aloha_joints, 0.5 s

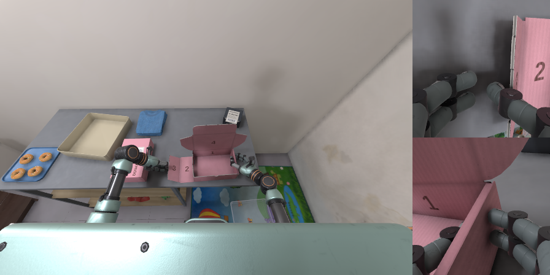R joints -17 7 92 81 -32 20, 482 -150 53, 78 51 -37, 45 -86 -23, 10, tips 0 -13 144, 12 14 146, -12 15 146. L joints -4 18 99 42 -87 96, 423 239 40, 12 -43 -90, 1 -90 43, 10, tips 0 14 146, 12 -13 146, -12 -13 147. Torso joints 786. Base. Head 0 55. Camera 120 14 761, 58 -1 -82, 0 -100 1
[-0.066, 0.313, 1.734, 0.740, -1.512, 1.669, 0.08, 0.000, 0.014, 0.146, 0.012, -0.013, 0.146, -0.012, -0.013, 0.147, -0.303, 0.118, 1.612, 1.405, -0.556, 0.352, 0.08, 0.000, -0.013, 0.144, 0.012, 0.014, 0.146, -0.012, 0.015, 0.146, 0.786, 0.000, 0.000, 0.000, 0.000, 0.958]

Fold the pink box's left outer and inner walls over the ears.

[-0.014, 0.336, 1.478, 1.147, -1.426, 1.473, 0.17, 0.000, 0.022, 0.146, 0.012, -0.019, 0.146, -0.012, -0.019, 0.147, -0.301, 0.119, 1.582, 1.480, -0.553, 0.260, 0.00, 0.000, 0.000, 0.138, 0.012, 0.006, 0.143, -0.012, 0.007, 0.143, 0.785, 0.000, 0.000, 0.000, 0.000, 0.958]
